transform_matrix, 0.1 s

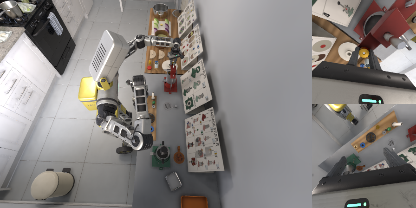R 261 -120 380, 0 1 -100, 50 87 0, 110. L 563 335 234, 0 1 -100, -95 -31 0, 28. Base. Camera 278 -566 1161, 8 47 -88, 99 -11 3
right matrix: -0.867 0.499 0.001 0.261 0.499 0.867 0.005 -0.120 0.002 0.005 -1.000 0.380; gripper: 0.110
left matrix: 0.314 -0.949 0.002 0.563 -0.949 -0.314 0.006 0.335 -0.005 -0.004 -1.000 0.234; gripper: 0.028
base: 0.000 0.000 0.000

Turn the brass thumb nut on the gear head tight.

right matrix: -0.866 0.499 0.002 0.260 0.499 0.866 0.005 -0.120 0.001 0.005 -1.000 0.380
left matrix: -0.099 -0.995 0.004 0.563 -0.995 0.099 0.005 0.334 -0.005 -0.004 -1.000 0.234; gripper: 0.000
